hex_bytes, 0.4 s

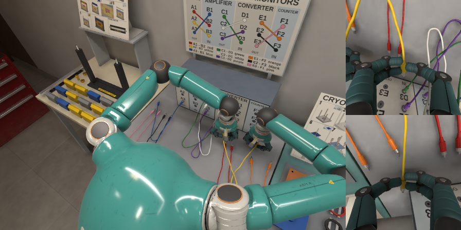R 298 827 526, 5 99 11, -76 -4 65, 4, tips 0 -11 128, 12 9 129, -12 10 130. L 157 791 560, 2 99 12, -98 0 21, 3, tips 0 12 129, 12 -9 130, -12 -9 131. Base. Camera 868, -7 74 67, 100 10 0

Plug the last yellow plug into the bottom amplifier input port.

7B98795C57FD8027E4FFF80080080080080080080080080074F86643A80680081FFFF800800800800800800800800800800800800
